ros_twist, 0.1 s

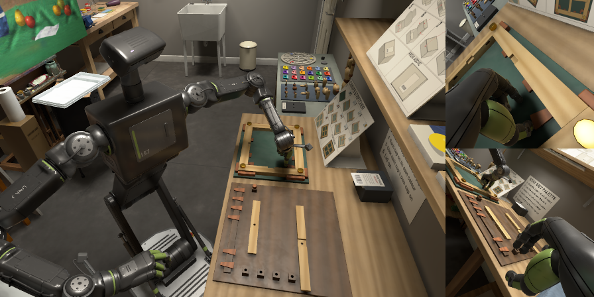R 383 -222 152, 8 50 -86, 14 85 51, 36, tips 15 22 124, 24 72 125, 6 72 125, -10 40 66, -22 39 59. L 291 551 27, 0 1 -100, 44 -90 -1, 19, tips 15 -24 124, 14 -72 126, 6 -43 72, -10 -41 64, -21 -40 58. Base. Camera 840 -385 926, -57 54 -61, 70 71 -3

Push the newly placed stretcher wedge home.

right_twist: {linear: {x: 0.003, y: 0.004, z: 0.000}, angular: {x: 0.00, y: 0.00, z: 0.00}}
right_gripper: {position: 0.036}
right_thumb: {thumb_x: 0.000, thumb_y: 0.000, thumb_z: 0.000}
right_index: {index_x: 0.000, index_y: 0.000, index_z: 0.000}
right_middle: {middle_x: 0.000, middle_y: 0.000, middle_z: 0.000}
right_ring: {ring_x: 0.000, ring_y: 0.000, ring_z: 0.000}
right_little: {little_x: 0.000, little_y: 0.000, little_z: 0.000}
left_twist: {linear: {x: 0.026, y: -0.013, z: -0.002}, angular: {x: 0.00, y: 0.00, z: 0.00}}
left_gripper: {position: 0.018}
left_thumb: {thumb_x: 0.000, thumb_y: 0.000, thumb_z: 0.000}
left_index: {index_x: 0.000, index_y: 0.000, index_z: 0.000}
left_middle: {middle_x: 0.000, middle_y: 0.000, middle_z: 0.000}
left_ring: {ring_x: 0.000, ring_y: 0.000, ring_z: 0.000}
left_little: {little_x: 0.000, little_y: 0.000, little_z: 0.000}
cmd_vel: {linear: {x: 0.000, y: 0.000}, angular: {z: 0.00}}
